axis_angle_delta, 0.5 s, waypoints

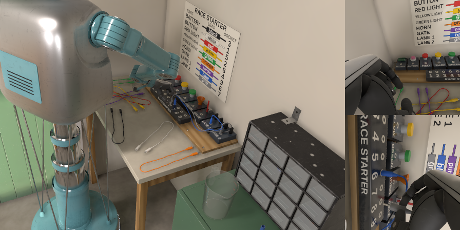R 446 -283 103, -14 -75 -65, 97 -22 5, 0, tips 17 35 106, 19 56 108, 6 45 63. L 382 113 297, -4 -50 -86, -100 8 0, 12, tips 17 -28 107, 17 -66 108, 6 -44 74. Base. Camera -804 -879 994, 74 35 -58, 48 -87 9

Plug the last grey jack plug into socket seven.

right position: 4.5 -2.4 -1.1; rotation: -0.96 0.19 -0.21 8.6; gripper: 0.0; thumb: 0.1 0.9 -0.5; index: 0.1 -0.8 -0.5
left position: 0.0 0.0 0.1; rotation: -0.97 -0.05 -0.25 0.1; gripper: 1.2; thumb: 0.0 0.0 0.0; index: 0.0 -0.1 0.1; middle: 0.0 -0.1 0.0
base: 0.0 0.0 0.0
